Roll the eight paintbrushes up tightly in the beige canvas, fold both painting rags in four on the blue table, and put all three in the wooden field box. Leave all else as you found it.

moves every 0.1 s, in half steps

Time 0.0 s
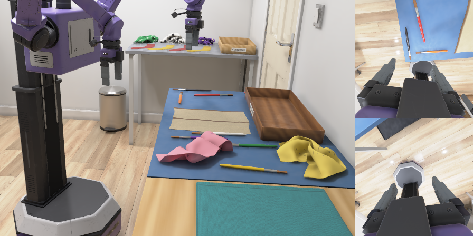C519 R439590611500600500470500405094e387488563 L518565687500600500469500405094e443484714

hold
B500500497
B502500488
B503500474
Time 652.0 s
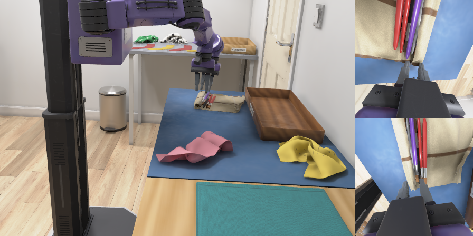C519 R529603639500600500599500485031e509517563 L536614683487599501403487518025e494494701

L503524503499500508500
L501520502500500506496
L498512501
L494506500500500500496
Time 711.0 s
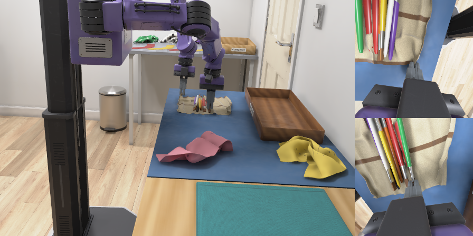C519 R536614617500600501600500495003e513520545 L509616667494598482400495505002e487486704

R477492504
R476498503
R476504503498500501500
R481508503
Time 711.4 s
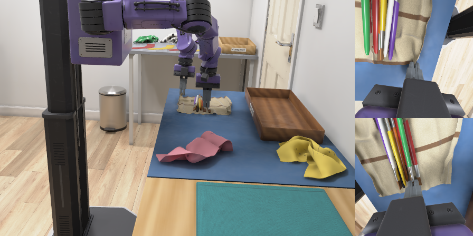C519 R532613617500600501600500495003e513518545 L509616667494598482400495505002e487486704

R487508503497500500500
hold
hold
hold
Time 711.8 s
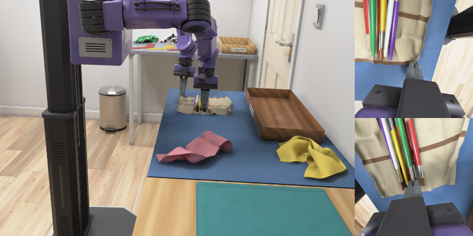C519 R530614618500600500600500495003e513518547 L509616667494598482400495505002e487486704

R500500500500500500510
hold
R500500500
hold
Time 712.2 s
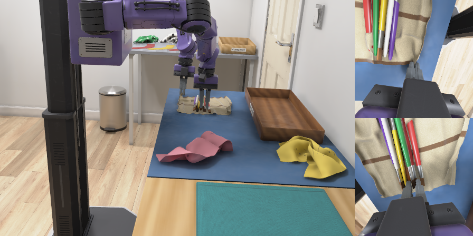C519 R530614618500600500600500495013e513518547 L509616667494598482400495505002e487486704

hold
hold
hold
R500496497
R502490496e501498489
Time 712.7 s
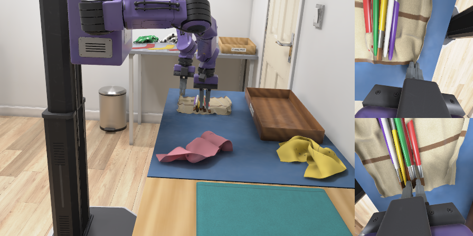C519 R530614618500600500600500495013e513518547 L509616667494598482400495505002e487486704

R505484493500498500500
R511482491
R518486487
R524492485500498500503
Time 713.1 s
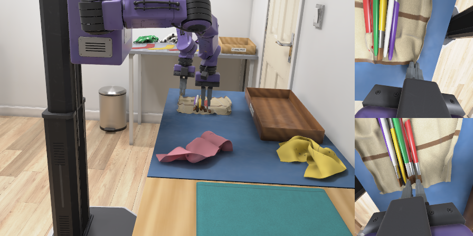C519 R532611616500600500600500496013e513517544 L509616667494598482400495505002e488486704

R524502485
R522512486500498500500
R518520490500498500500
R514524495
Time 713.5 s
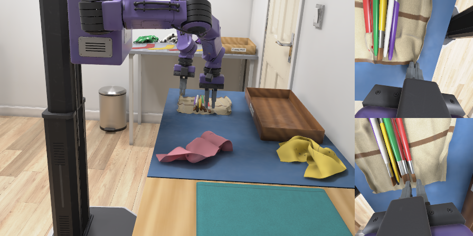C519 R536613614500600500600500497016e514519543 L509616667494598482400495505002e488486704

R507524499
R503520500
hold
hold
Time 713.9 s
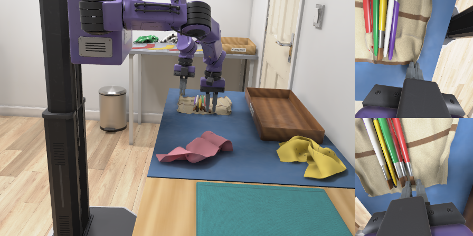C519 R537616614500600500600500498016e513521544 L509616667494598482400495505002e488486704

hold
R500500500
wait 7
R499502498
R497504500
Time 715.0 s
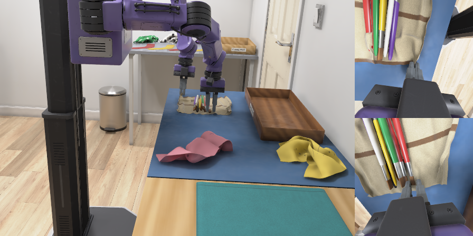C519 R537617614500600500600500498016e513521544 L509616667494598482400495505002e488486704

R497506500
R497508500
R500508500
R500508500e500512500
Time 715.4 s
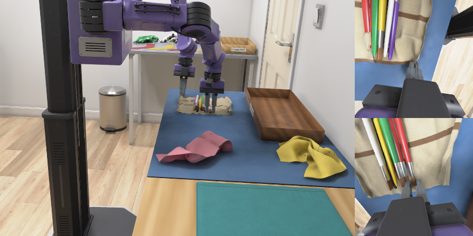C519 R536618614500600500600500498016e513522544 L509616667494598482400495505002e488486704

hold
hold
hold
R499504498500500500495
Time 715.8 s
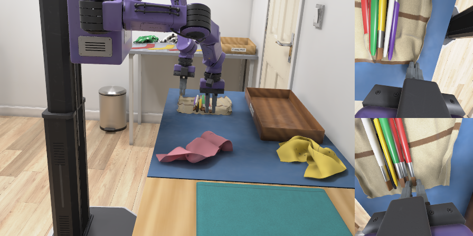C519 R537618614500600500600500498016e513522544 L509616667494598482400495505002e488486703

hold
R499508498500500500497
hold
R500504500500500500497
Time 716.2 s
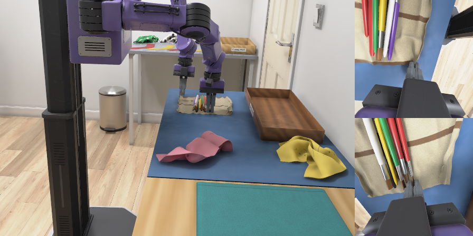C519 R536618614500600500600500498006e513523544 L508616667494598483400495505002e488486703

R504496502500500500500
hold
hold
hold
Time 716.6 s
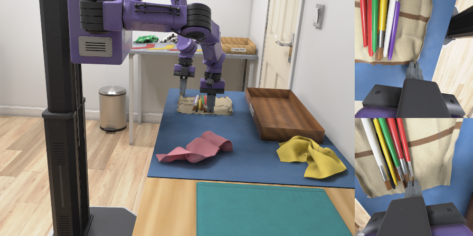C519 R537618614500600500600500498003e513522544 L509616667494598482400495505002e488486704

hold
hold
hold
hold
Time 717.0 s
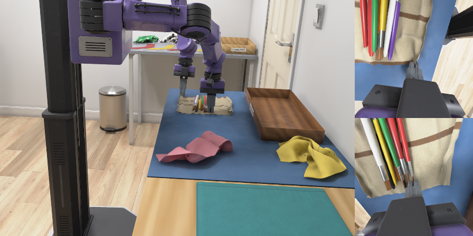C519 R537618614500600500600500498003e513522544 L509616667494598482400495505002e488486703

hold
hold
hold
hold
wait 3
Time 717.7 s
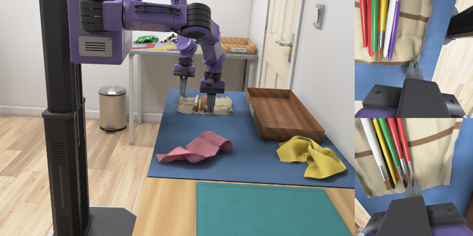C519 R537617614500600500600500498003e513522544 L509616667494598482400495505002e488486703

hold
hold
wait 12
R500500497
R499498493
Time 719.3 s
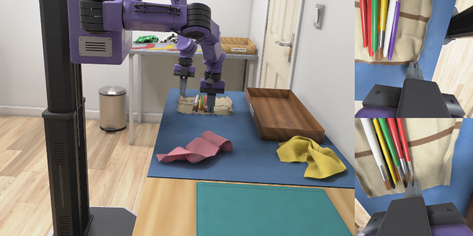C519 R537618614500600500600500498003e513522544 L509616667494598482400495505002e488486703

R500498484
R499498477
R499500469
R500500466502500499500
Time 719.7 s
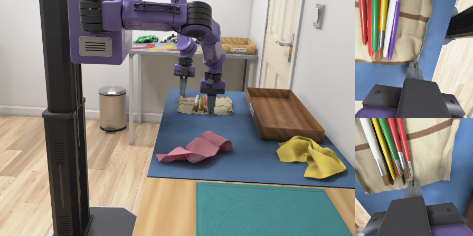C519 R537617610500600500600500498003e514521541 L509616667494598482400495505002e488486704

R498500464
R500498466503500500500
R498496467e500496463
R498494470503500500500e500500466
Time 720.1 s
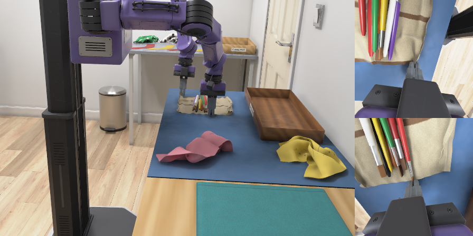C519 R536617605500600502600500498003e514519535 L509616667494598482400495505002e488486704

R499494477506500500500
R498492486508500501500
R498492491511500501500
R498490494513500499500
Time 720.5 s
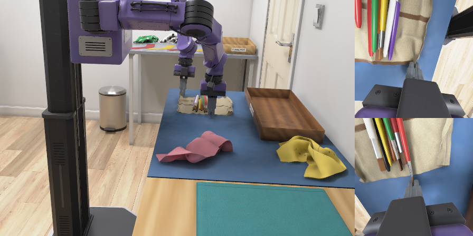C519 R536616602500600507600500498003e513519529 L509616667494598482400495505002e488486703

R497490497513500499500
R497488497511500498500
R497492497509500498500
R499494498507500499500
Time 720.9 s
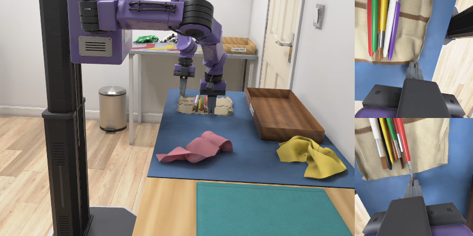C519 R536614601501599513600499498003e513518525 L509616667494598482400495505002e488486703

hold
R500498500
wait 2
R497496503
R495494507497500500500
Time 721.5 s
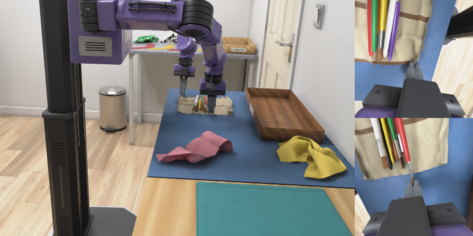C519 R536614601501599514600499498003e513518523 L509616667494598482400495505002e488486703

R492488515
R489486520496500501500
R485484526494500500500
R484486530493500501500
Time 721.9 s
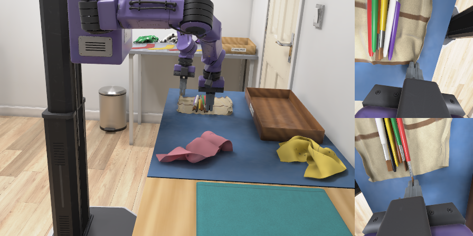C519 R534612604501599512600499498003e513517527 L509616667494598482400495505002e488486703

R485490532493502501500
R485494532493502501500e503498537
R486500533493500501500e503506540
R486504533492500499500
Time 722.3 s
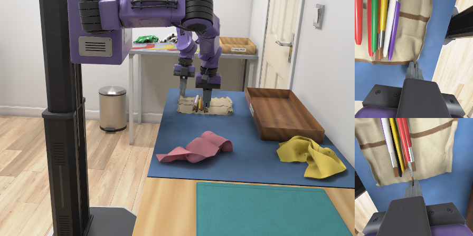C519 R531610609500600508600500497003e514516533 L509616667494598482400495505002e488486703

R488508532492500499500
R487510530492502499500
R490510525493502501500
R494508518
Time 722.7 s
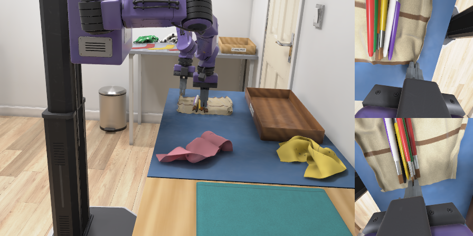C519 R529612615500600502600500496003e514516541 L509616667494598482400495505002e488486703

R498506510497500500500
hold
hold
hold
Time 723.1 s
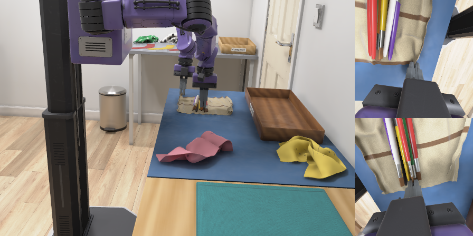C519 R529613616501600501600500496003e513517543 L509616667494598482400495505002e488486704

R499500498500500500510
R500500500500500500509
hold
R500498500
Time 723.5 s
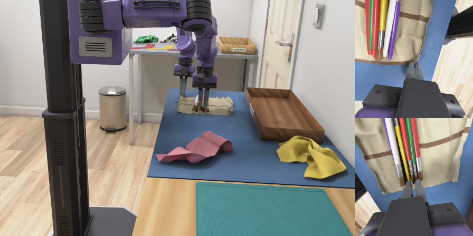C519 R529613616501600501600499496012e513517543 L509616667494598482400495505002e488486704

hold
hold
hold
R499494498
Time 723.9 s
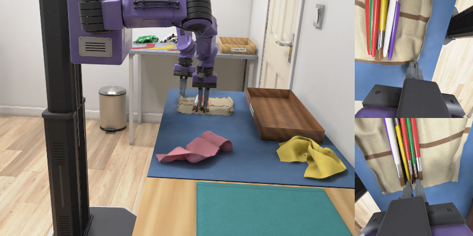C519 R529613616501600501600499496012e513517543 L509616667494598482400495505002e488486704

R496488498
R487478498
R479472497498500501504
R466472498e499478493
